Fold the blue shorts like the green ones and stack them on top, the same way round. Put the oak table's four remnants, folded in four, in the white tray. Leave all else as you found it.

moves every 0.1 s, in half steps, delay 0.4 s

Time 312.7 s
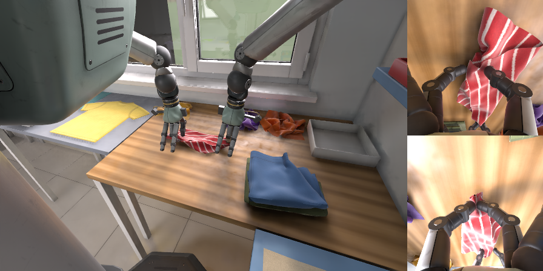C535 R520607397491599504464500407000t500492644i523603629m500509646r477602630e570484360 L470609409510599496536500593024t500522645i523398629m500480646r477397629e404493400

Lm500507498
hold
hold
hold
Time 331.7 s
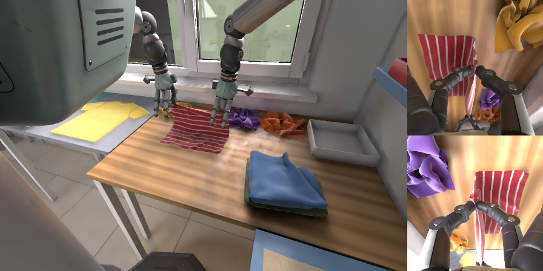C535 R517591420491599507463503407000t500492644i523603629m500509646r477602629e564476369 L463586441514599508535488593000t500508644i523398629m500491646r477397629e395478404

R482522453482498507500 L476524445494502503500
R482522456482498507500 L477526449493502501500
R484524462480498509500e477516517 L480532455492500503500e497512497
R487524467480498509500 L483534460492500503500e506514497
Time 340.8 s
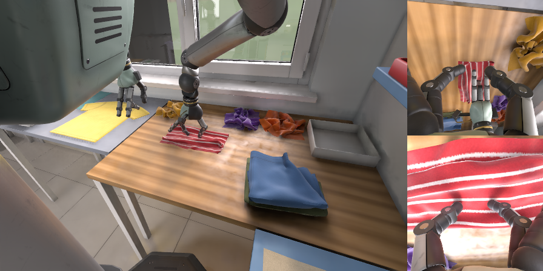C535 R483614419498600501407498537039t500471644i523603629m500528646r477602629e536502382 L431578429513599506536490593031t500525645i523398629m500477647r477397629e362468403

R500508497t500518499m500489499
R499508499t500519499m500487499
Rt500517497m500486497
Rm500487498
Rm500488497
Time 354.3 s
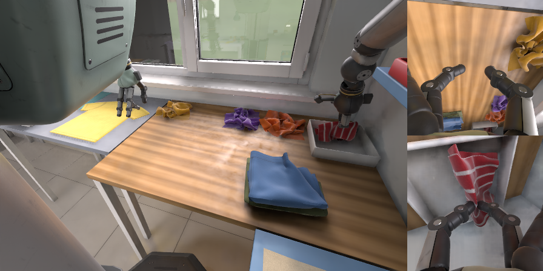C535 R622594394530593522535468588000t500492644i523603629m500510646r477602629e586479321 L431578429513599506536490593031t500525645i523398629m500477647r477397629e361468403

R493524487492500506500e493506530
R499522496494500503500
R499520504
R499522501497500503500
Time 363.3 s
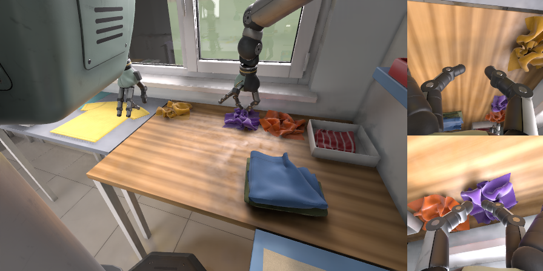C535 R537586422504599513416496554013t500488645i523603629m500518647r477602629e572477358 L431578429513599506536490593031t500525645i523398629m500477647r477397629e362468403

R469534523499488499500
R479524513499492499500
R489512506
hold
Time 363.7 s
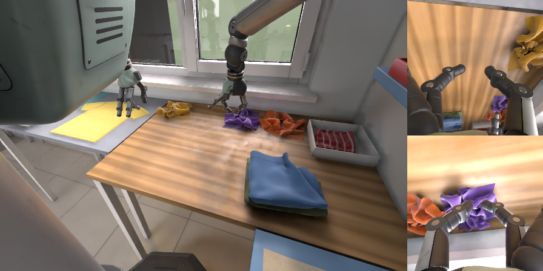C535 R526593428503599512409497541013t500488645i523603629m500518647r477602629e564481367 L431578429513599506536490593031t500525645i523398629m500477647r477397629e362468403

hold
hold
R500510503
R501524507e484510510
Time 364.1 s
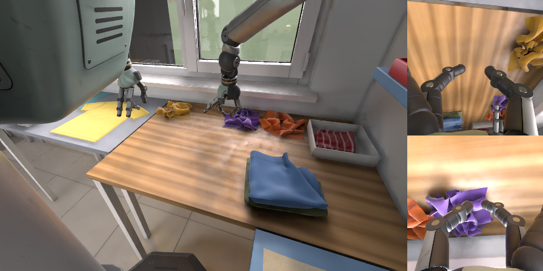C535 R523598431503599511407499537013t500488645i523603629m500518647r477602629e558485373 L431578429513599506536490593031t500525645i523398629m500477647r477397629e362468403

R501536510e480516511
R501542513e476524513
R501540507e477526511
R501532507
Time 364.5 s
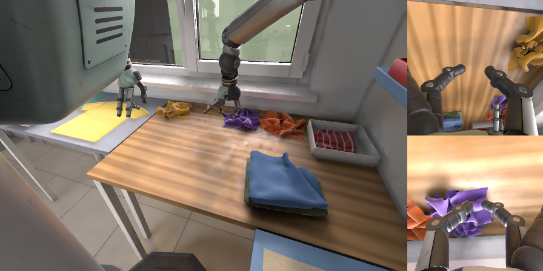C535 R523600431503599511407498537013t500488645i523603629m500518647r477602629e558485373 L431578429513599506536490593031t500525645i523398629m500477647r477397629e362468403

R501526507
R500522506
R500516503
R499512499
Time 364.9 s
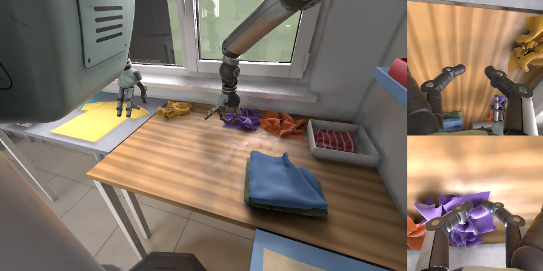C535 R524609434503599511407498537013t500488645i523603629m500518647r477602629e554490375 L431578429513599506536490593031t500525645i523398629m500477647r477397629e362468403

R499508499
hold
Rt500499500
hold
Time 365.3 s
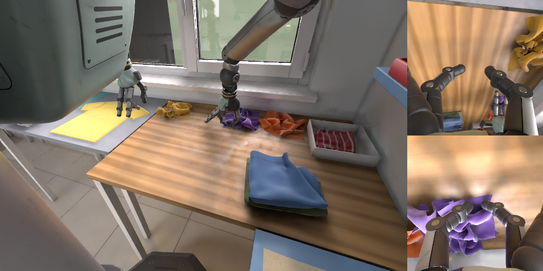C535 R524614435503599511407499537013t500488645i523603629m500518647r477602629e551493376 L431578429513599506536490593031t500525645i523398629m500477647r477397629e362468403

Rt500498501
R500502497t500497501
R497502497
R487502493t500497502
R475504492t500497502
R459504487
R445506485t500500501
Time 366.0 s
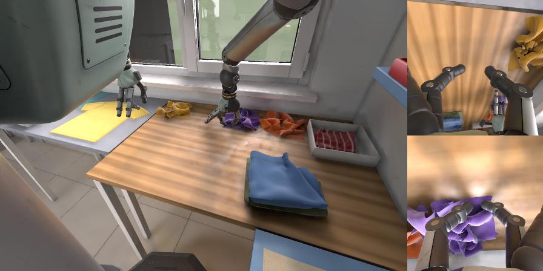C535 R524615435503599511407498537012t500487645i523603629m500517647r477602629e550494377 L431578429513599506536490593031t500525645i523398629m500477647r477397629e362468403

R439506482t500502500
R439506482t500505499e475508514
R441506483t500506497e473506516
R441506486t500506497
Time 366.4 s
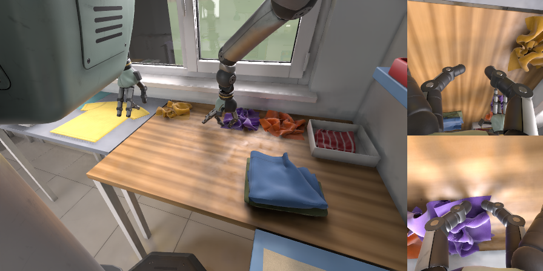C535 R520614434503599511407499537015t500485646i523603629m500517647r477602629e549494377 L431578429513599506536490593031t500525645i523398629m500477647r477397629e362468403

R441506486t500504497
R441504486t500500499
R441502486t500497501m500504501
R441502486t500496502m500509502
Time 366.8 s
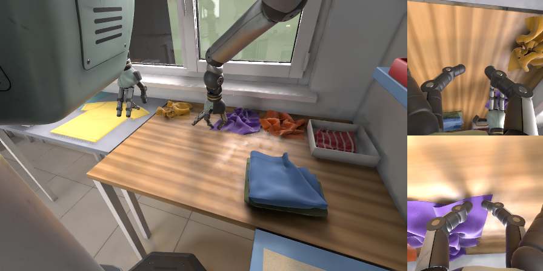C535 R507614431503599511407499537012t500488645i523603629m500517647r477602629e545495380 L431578429513599506536490593031t500525645i523398629m500477647r477397629e362468403

R441502489m500506502
R441502489t500495503m500503501
R439504490t500494504m500500501
R442504490t500494504e455508514
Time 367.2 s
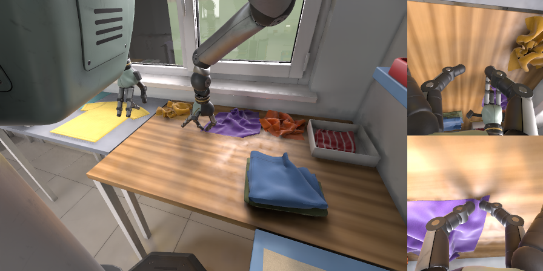C535 R495615429503599511407498537006t500490643i523603629m500514645r477602629e539498383 L431578429513599506536490593031t500525645i523398629m500477647r477397629e362468403

R441506489m500499500e453508513
R438508489501498501500t500500501e453514510
R438510489t500505498e455514509
R441510489t500510495e453516507
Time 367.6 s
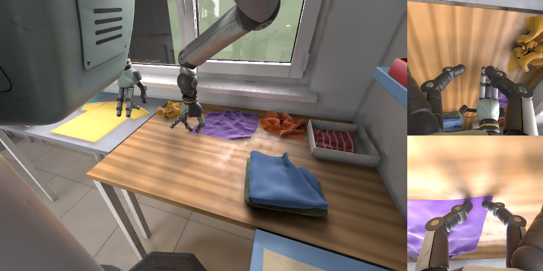C535 R482614428503599511407499537015t500486645i523603629m500519647r477602629e531500385 L431578429513599506536490593031t500525645i523398629m500477647r477397629e362468403

R449510492t500514493
R462506493t500514492
R482504496t500507495
Rt500497502m500506502
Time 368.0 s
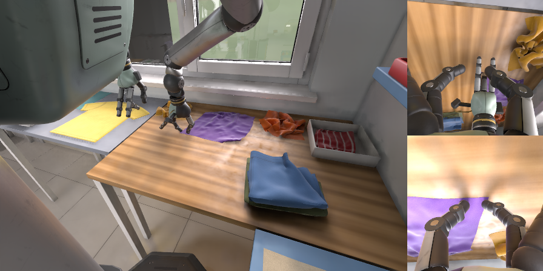C535 R470614427503599512407499536018t500482647i523603629m500518647r477602629e522500388 L431578429513599506536490593031t500525645i523398629m500477647r477397629e362468403

Rt500492505m500509503
Rt500492505m500512504
Rm500514504
R500502497t500493503m500514504
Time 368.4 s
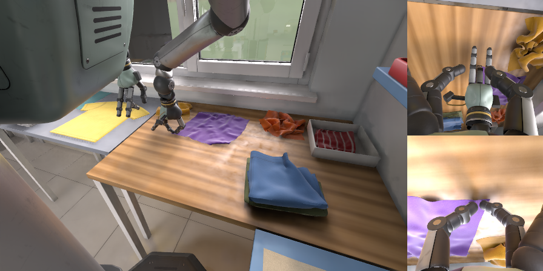C535 R462615426503599512407498536000t500496640i523603629m500514645r477602629e516502389 L431578429513599506536490593031t500525645i523398629m500477647r477397629e362468403

Rt500490503m500514503
R501496496t500488504
R504488496t500487504m500510503
R508480497t500496501m500501500
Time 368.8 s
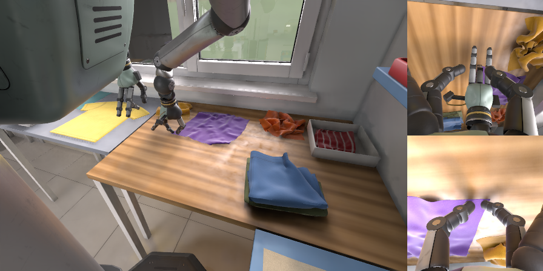C535 R462615426502599512407498536009t500490644i523603629m500517646r477602629e516502389 L431578429513599506536490593031t500525645i523398629m500477647r477397629e362468403

R516474496t500504498m500492498
R534476486497500500500t500507498m500490498
R557482480496500501500t500506498m500493498
R569490476496500504500t500504499m500496499
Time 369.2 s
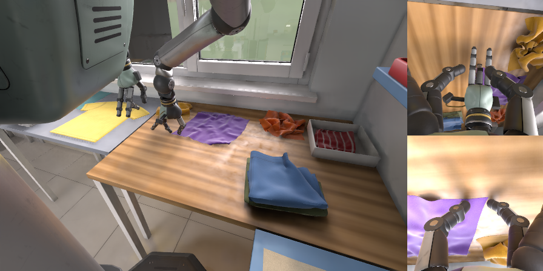C535 R462614425502599512407498536030t500481647i523603629m500529649r477602629e517502389 L431578429513599506536490593031t500525645i523398629m500477647r477397629e362468403

R573494474496500504500
R572500473494500503500e561488479
R564504476494500503500m500499500e549492479
R551508480494500503500e538496482
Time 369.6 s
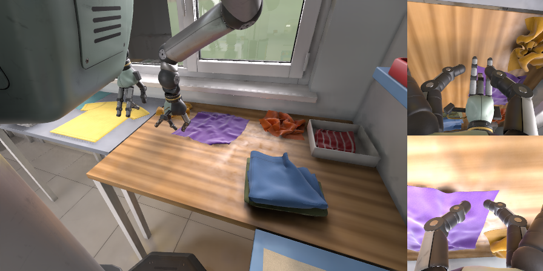C535 R469609423502599510407498536018t500485646i523603629m500520647r477602629e526498388 L431578429513599506536490593031t500525645i523398629m500477647r477397629e362468403

R538512484494500503500
R521514490
R508518494
R501518496
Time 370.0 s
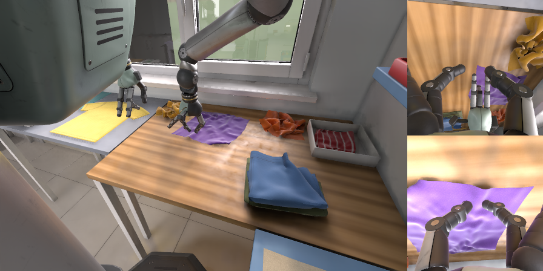C535 R485609418499600507407497536014t500487645i523603629m500519647r477602629e540496383 L431578429513599506536490593031t500525645i523398629m500477647r477397629e361468403

R499516496
R497510492
R493504484
R489506472
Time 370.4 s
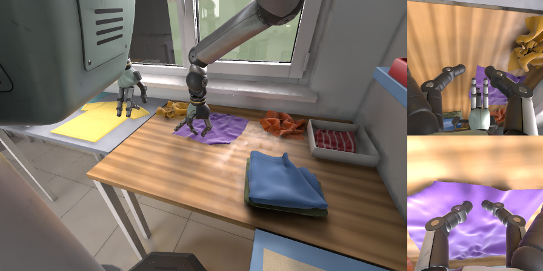C535 R490612416498600504407497536014t500487645i523603629m500518647r477602629e544497380 L431578429513599506536490593031t500525645i523398629m500477647r477397629e361468403

R486504463
R484504456t500497502
R483504455t500495503
R483506452t500494503
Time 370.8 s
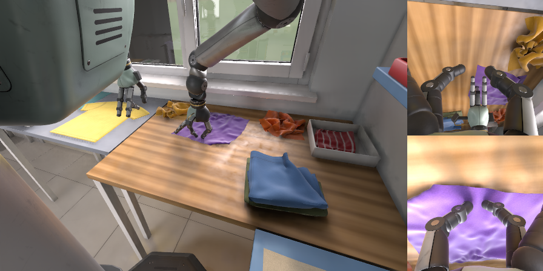C535 R490614415498600505407497536013t500488644i523603629m500518647r477602629e543499380 L431578429513599506536490593031t500525645i523398629m500477647r477397629e362468403

R482506451t500493503
R482508448t500493503e497508497
R479508445499500501500
R479508442t500493502
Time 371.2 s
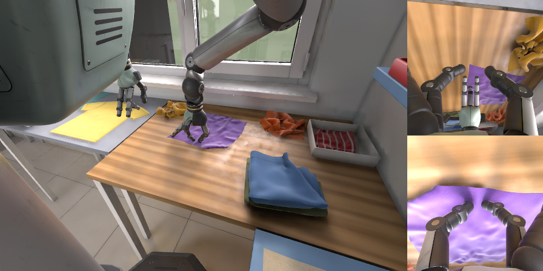C535 R486614407498600505407497536012t500488645i523603629m500518647r477602629e544500379 L431578429513599506536490593031t500525645i523398629m500477647r477397629e362468403

R477510438t500494501
R474510435t500495501
R474510432t500497500
R473508431t500498501e487520499
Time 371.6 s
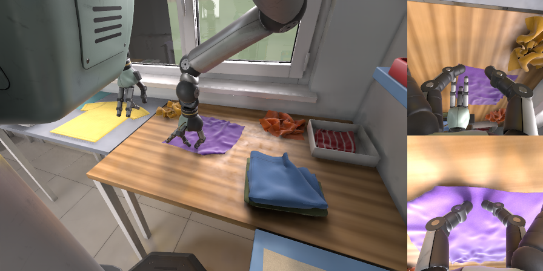C535 R482614396498600505407496536014t500487646i523603629m500518647r477602629e544502378 L431578429513599506536490593031t500525645i523398629m500477647r477397629e362468403

R470508428t500499501e483522500
R474508438t500499502e484522499
R480508449t500499503e487518499
R489508469
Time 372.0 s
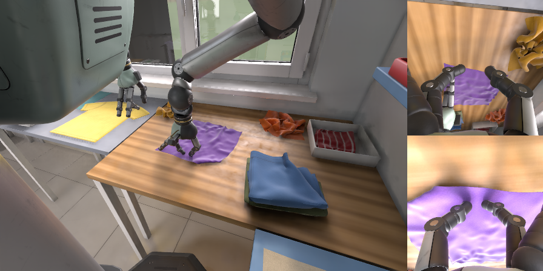C535 R477614386498600505407497536014t500486644i523603629m500518647r477602629e543505377 L431578429513599506536490593031t500525645i523398629m500477647r477397629e362468403

Rt500496504
Rt500493504
Rt500490504
Rt500487503
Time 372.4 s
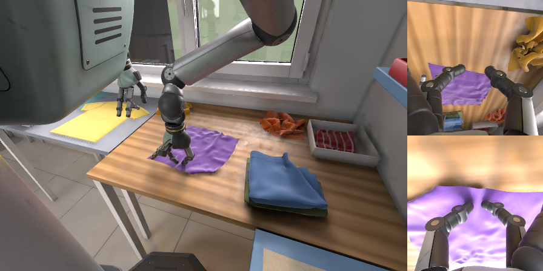C535 R472614374498600505407496536011t500489644i523603629m500517646r477602629e540508377 L431578429513599506536490593031t500525645i523398629m500477647r477397629e362468403

R500510492t500486503
R499510482t500485502
R494508469t500485502
R491508463t500488501
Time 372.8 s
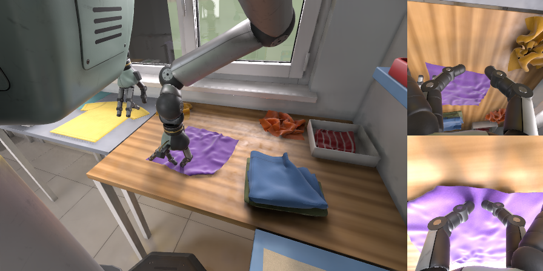C535 R471614373498600505407496536010t500490645i523603629m500518647r477602629e540508378 L431578429513599506536490593031t500525645i523398629m500477647r477397629e362468403

R490506465t500493502
R490506465t500499502
R489504466t500507502
R493506476t500513501
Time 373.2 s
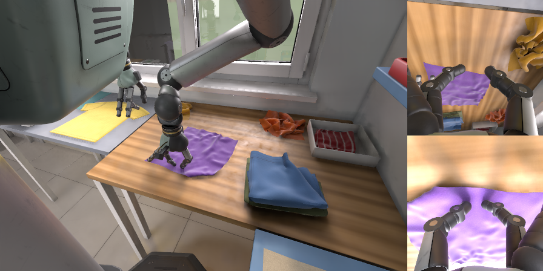C535 R470614371498600505407496536016t500484645i523603629m500518647r477602629e539509378 L431578429513599506536490593031t500525645i523398629m500477647r477397629e362468403

R496506487t500514501
Rt500514499
Rt500508499
Rt500498499
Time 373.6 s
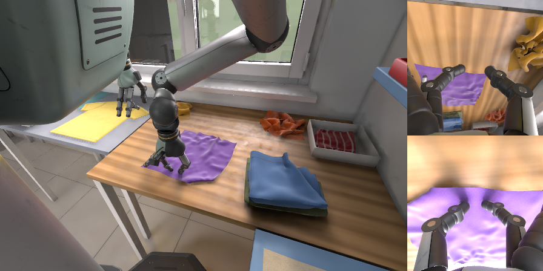C535 R468613365498600504407497536017t500483645i523603629m500518647r477602629e536512377 L431578429513599506536490593031t500525645i523398629m500477647r477397629e362468403

Rt500488499
Rt500489497
R500502497t500489501m500495500
R503492497500496500500t500489502m500498501 L501498499
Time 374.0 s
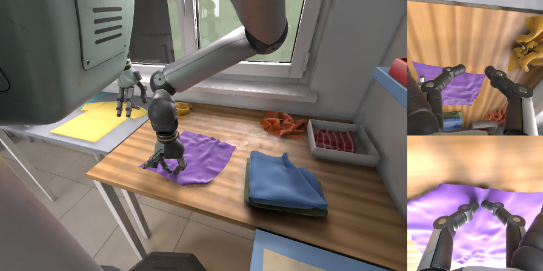C535 R468614363498600504407497536002t500498644i523603629m500518647r477602629e536512377 L431578429513599506536490593031t500525645i523398629m500477647r477397629e362468403

R506480497500492500500t500490502m500503501 L504500499
R507470501500486500500t500489501m500508500 L508502497
R511466506501480499500m500508500 L511506497499500499500
R520468508501474499500 L516508499499502499500
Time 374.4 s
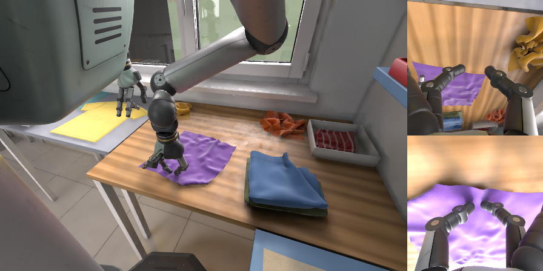C535 R468614363498600504407496537009t500489643i523603629m500516646r477602629e536512377 L431578429513599506536490593031t500525645i523398629m500477647r477397629e362468403

R528472511501468499500e531462503 L518508499497504497500
R538478515501466501500e541458493 L523508497497504497500
R542480520501468501500e549462484 L524510496497502497500
R550480524501468499500 L527510496497504497500
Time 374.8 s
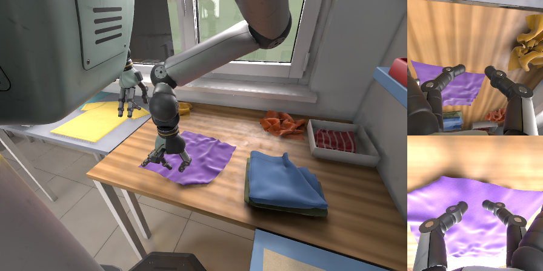C535 R469608364497600504404496527025t500478645i523603629m500520647r477602629e538509378 L432579429513599505536490593031t500525645i523398629m500477647r477397629e363469403

R554482525501468499500 L528510497496504499500
R557486528501468501500 L531512497496504499500
R555488527501468501500 L531514497497504497500
R554490528501468499500 L531514497
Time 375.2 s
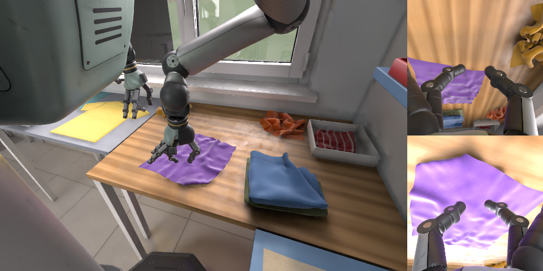C535 R477603368496600505400496502030t500476645i523603629m500523647r477602629e547500377 L437581429515599503538492592031t500525645i523398629m500477647r477397629e367471404

R552494530501466499500 L531514497497502497500
R550496530503468500500 L533516499497504497500
R548498528503468500500e530474473 L533518499497504497500
R542500528503466500500 L535520496497504497500
